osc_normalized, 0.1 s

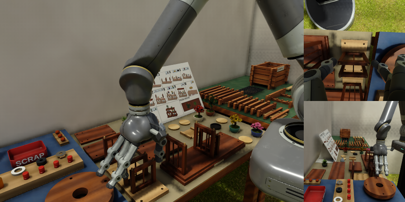R 452 205 102, 0 0 -100, 24 97 0, 103, tips 0 -65 176, 30 122 159, 0 62 178, -30 124 157. Base. Camera 61 625 524, 60 -72 -35, -78 -63 -3

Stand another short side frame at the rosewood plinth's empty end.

[0.002, 0.002, -0.011, 0.000, 0.000, 0.000, -0.35, 0.000, 0.000, 0.000, 0.000, 0.000, 0.000, 0.000, 0.000, 0.000, 0.000, 0.000, 0.000, 0.000, 0.000, 0.000]
